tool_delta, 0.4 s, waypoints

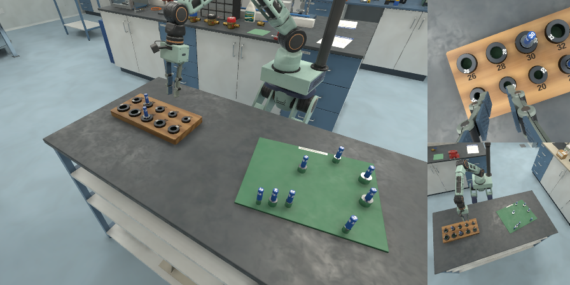R -169 461 861, -13 98 -15, -79 -1 61, 27. Base. Camera 617, 0 65 76, 100 1 0

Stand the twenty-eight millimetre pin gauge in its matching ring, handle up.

R487354502501497499500
